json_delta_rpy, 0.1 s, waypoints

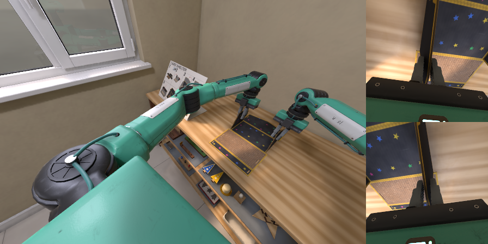R 717 -38 883, -18 9 -98, -21 -98 -5, 14. L 757 154 883, -19 -2 -98, -21 -98 6, 14. Base. Camera 121 55 1343, 56 48 -68, 65 -76 0

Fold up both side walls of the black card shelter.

{"right": {"position": {"x": 1.3, "y": -10.7, "z": -5.3}, "rotation": {"roll": -1.9, "pitch": 3.1, "yaw": 0.0}, "grip": 0.09}, "left": {"position": {"x": 5.2, "y": 9.4, "z": -5.7}, "rotation": {"roll": 3.7, "pitch": 1.9, "yaw": 0.1}, "grip": 0.09}}
